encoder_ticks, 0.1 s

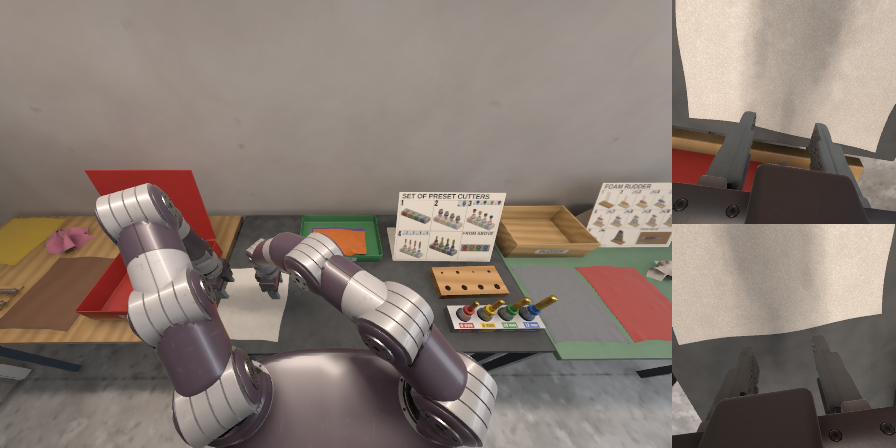R joints -51 53 23 59 -1 45 -38, 382 209 97, 2 0 -100, 100 1 2, 51. L joints 32 49 1 113 3 16 -125, 386 389 95, 2 0 -100, -100 0 -2, 51. Torso joints 783. Base. Head 0 48. Camera 21 3 838, 67 0 -74, 0 -100 0
1463,2655,2305,2715,2032,2556,1614,51,2412,2603,2056,3338,2087,2230,621,51,783,0,0,2048,2047,2594

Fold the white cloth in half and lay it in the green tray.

1445,2731,2280,2653,2052,2570,1618,51,2441,2651,2065,3299,2048,2219,628,51,783,0,0,2048,2048,2594
